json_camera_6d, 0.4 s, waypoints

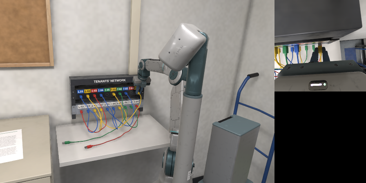R 9 3 1442, -21 74 64, 93 -6 37, 13. Base. Camera 660, 5 -95 -30
{"arm": {"position": [0.009, 0.003, 1.442], "rotation": [-0.311, -0.665, 0.679, 0.928, -0.057, 0.369], "gripper": 0.013}, "base": [0.000, 0.000, 0.000]}

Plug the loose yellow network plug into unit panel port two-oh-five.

{"arm": {"position": [0.006, 0.001, 1.446], "rotation": [-0.308, -0.673, 0.673, 0.928, -0.057, 0.368], "gripper": 0.000}, "base": [0.000, 0.000, 0.000]}
